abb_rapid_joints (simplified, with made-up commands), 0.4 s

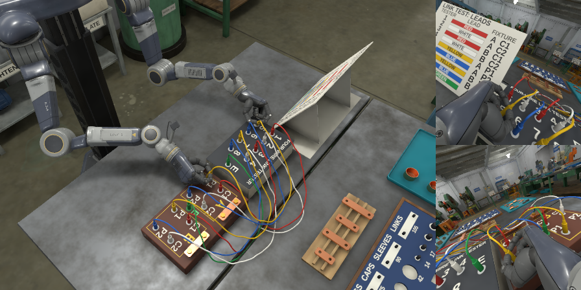R joints 22 46 -75 70 -19 -40 139, 695 -28 81, 61 62 -49, 75 -66 9, 1, tips 18 36 106, 19 57 107, 7 45 62, -10 43 55, -22 42 51. L joints -3 28 19 80 15 -44 42, 686 231 101, 60 -58 -55, -71 -71 -3, 0, tips 19 -35 106, 20 -57 107, 7 -45 62, -10 -43 55, -22 -42 50. Torso joints 554. Base. Camera 1149 -499 1058, -42 46 -78, 74 67 -1
T_ROB_R: MoveAbsJ [21.8,46.5,-75.5,70.2,-19.2,-40.2,139.0], v10, fine, tool0;
T_ROB_R: g_MoveTo 0.6;
T_ROB_R: Set_thumb [18.3,35.7,106.0];
T_ROB_R: Set_index [18.6,57.3,106.7];
T_ROB_R: Set_middle [6.6,45.3,61.9];
T_ROB_R: Set_ring [-10.3,43.5,55.2];
T_ROB_R: Set_little [-22.0,42.4,50.5];
T_ROB_L: MoveAbsJ [-3.4,27.5,18.8,79.8,14.9,-44.4,41.8], v10, fine, tool0;
T_ROB_L: g_MoveTo 0.4;
T_ROB_L: Set_thumb [18.6,-35.5,106.0];
T_ROB_L: Set_index [19.6,-56.6,107.2];
T_ROB_L: Set_middle [6.5,-45.2,61.9];
T_ROB_L: Set_ring [-10.3,-43.2,55.3];
T_ROB_L: Set_little [-22.2,-42.3,50.3];
Set_torso [554.4];
Set_base [0.0,0.0,0.0];

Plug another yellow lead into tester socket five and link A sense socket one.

T_ROB_R: MoveAbsJ [21.9,45.9,-75.5,69.9,-19.9,-39.8,139.3], v20, fine, tool0;
T_ROB_R: g_MoveTo 0.0;
T_ROB_R: Set_thumb [19.0,42.5,103.2];
T_ROB_R: Set_index [19.6,50.1,102.8];
T_ROB_R: Set_middle [6.5,45.4,61.8];
T_ROB_R: Set_ring [-10.6,43.0,55.3];
T_ROB_R: Set_little [-21.5,42.4,49.9];
T_ROB_L: MoveAbsJ [-3.3,27.2,18.8,79.5,15.4,-43.9,41.3], v10, fine, tool0;
T_ROB_L: g_MoveTo 0.0;
T_ROB_L: Set_thumb [19.2,-42.1,102.8];
T_ROB_L: Set_index [20.7,-48.1,101.5];
T_ROB_L: Set_middle [6.5,-44.5,62.5];
T_ROB_L: Set_ring [-10.6,-43.0,55.7];
T_ROB_L: Set_little [-21.6,-41.7,50.8];
